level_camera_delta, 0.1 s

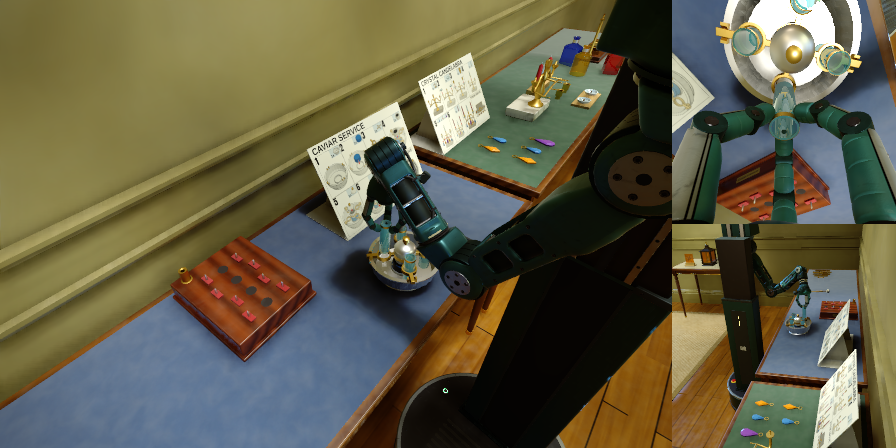R 97 605 687, 1 100 0, -25 0 -97, 22, tips 0 -19 152, 17 10 152, -17 10 152. Base. Camera 788, -3 66 75, 100 4 0

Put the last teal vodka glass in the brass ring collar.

R499515500500501500485t500509496i488493494m511492494 B500500500
